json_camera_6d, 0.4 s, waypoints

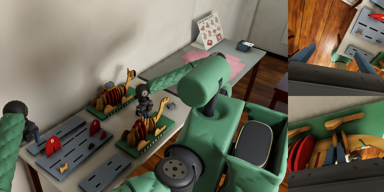R 16 149 1794, 12 87 48, 63 -45 64, 7. L -501 228 1193, -4 80 59, 47 -51 72, 110. Base. Camera 1296, 4 -80 -59
{"right": {"position": [0.016, 0.149, 1.794], "rotation": [-0.769, -0.224, 0.599, 0.628, -0.445, 0.639], "gripper": 0.007}, "left": {"position": [-0.501, 0.228, 1.193], "rotation": [-0.880, -0.310, 0.361, 0.474, -0.506, 0.721], "gripper": 0.110}, "base": [0.000, 0.000, 0.000]}

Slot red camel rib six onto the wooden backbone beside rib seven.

{"right": {"position": [0.016, 0.148, 1.793], "rotation": [-0.769, -0.224, 0.599, 0.628, -0.445, 0.639], "gripper": 0.022}, "left": {"position": [-0.501, 0.228, 1.193], "rotation": [-0.880, -0.310, 0.361, 0.474, -0.507, 0.720], "gripper": 0.110}, "base": [0.000, 0.000, 0.000]}
